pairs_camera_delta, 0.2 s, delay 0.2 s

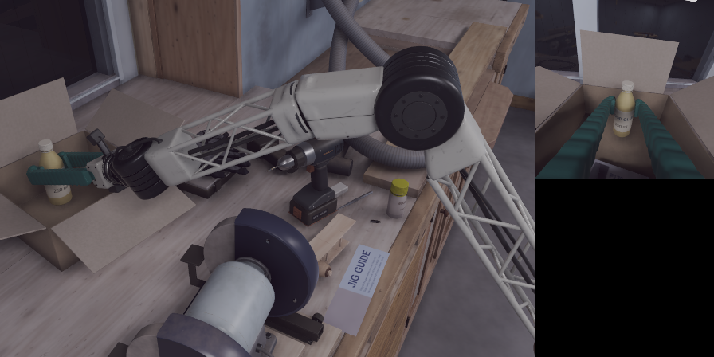R -528 -26 1283, -71 -2 70, 63 -45 63, 53. Camera 822, 0 -82 -57

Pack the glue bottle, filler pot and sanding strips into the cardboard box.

position x=+0 y=+0 z=+0 rotation rx=+0.0 ry=+0.1 rz=-0.2 grip=+30
